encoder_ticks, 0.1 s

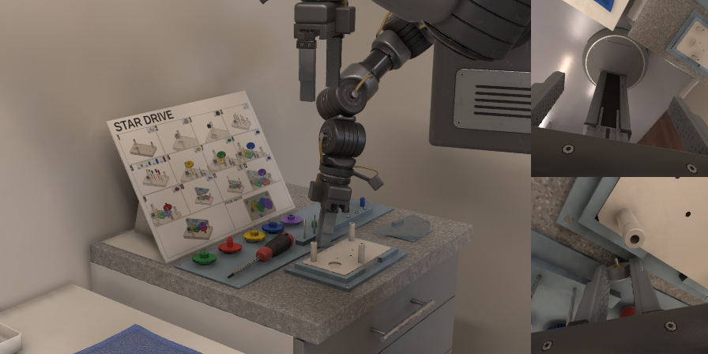R joints 66 52 -109 107 -43 -23 104, 414 -309 17, 12 17 -98, -52 85 8, 22. L joints 119 5 -86 133 -74 25 -137, 315 38 394, 0 0 -100, 0 -100 0, 110. Torso joints 924. Camera -27 1119 593, 35 -89 -29, -93 -37 0
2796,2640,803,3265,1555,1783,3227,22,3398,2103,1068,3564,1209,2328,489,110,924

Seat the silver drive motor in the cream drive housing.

2798,2641,804,3267,1553,1783,3228,0,3398,2103,1068,3564,1209,2328,489,110,924
